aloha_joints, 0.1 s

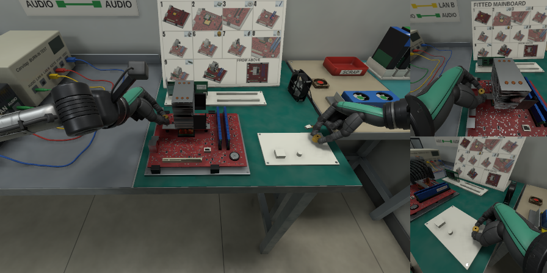R joints 110 77 -114 91 144 -40 -27, 553 -307 29, -11 57 -82, 95 30 9, 4, tips 15 31 124, 16 57 126, 7 44 65, -10 41 57, -21 40 52. L joints 91 58 -85 121 37 -54 107, 577 93 75, 24 -53 -81, -95 -31 -8, 5, tips 18 -32 125, 16 -59 126, 7 -45 63, -10 -43 56, -22 -42 51. Torso joints 161. Base. Camera 191 -2 402, 70 -2 -72, -2 -100 0
[1.582, 1.020, -1.490, 2.113, 0.645, -0.943, 1.867, 0.06, 0.018, -0.032, 0.125, 0.016, -0.059, 0.126, 0.007, -0.045, 0.063, -0.010, -0.043, 0.056, -0.022, -0.042, 0.051, 1.924, 1.352, -1.990, 1.581, 2.519, -0.702, -0.463, 0.05, 0.015, 0.031, 0.124, 0.016, 0.057, 0.126, 0.007, 0.044, 0.065, -0.010, 0.041, 0.057, -0.021, 0.040, 0.052, 0.161, 0.000, 0.000, 0.000]

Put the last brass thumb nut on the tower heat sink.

[1.583, 1.021, -1.489, 2.114, 0.647, -0.943, 1.866, 0.00, 0.018, -0.041, 0.122, 0.017, -0.050, 0.123, 0.007, -0.045, 0.064, -0.010, -0.043, 0.056, -0.021, -0.042, 0.051, 2.001, 1.357, -2.013, 1.644, 2.448, -0.692, -0.352, 0.00, 0.017, 0.049, 0.119, 0.019, 0.040, 0.119, 0.006, 0.044, 0.064, -0.010, 0.041, 0.057, -0.021, 0.041, 0.051, 0.161, 0.000, 0.000, 0.000]
